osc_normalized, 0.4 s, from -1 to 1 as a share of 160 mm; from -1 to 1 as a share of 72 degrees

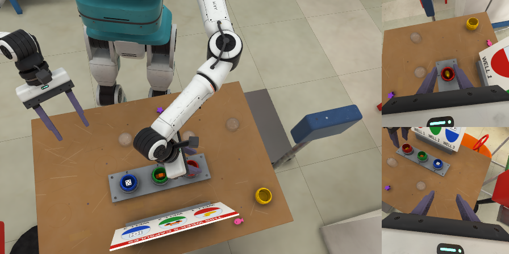R 506 -80 133, 43 34 -84, 62 -78 0, 71. L 557 286 70, -15 48 -86, 96 29 0, 53. Base. Camera 835 212 925, -42 6 -91, -5 99 9

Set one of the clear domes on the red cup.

[-0.106, 0.437, -0.206, 0.012, -0.014, 0.001, -0.11, -0.173, 0.147, 0.075, 0.005, 0.000, -0.207, -0.10, 0.000, 0.000, 0.000]
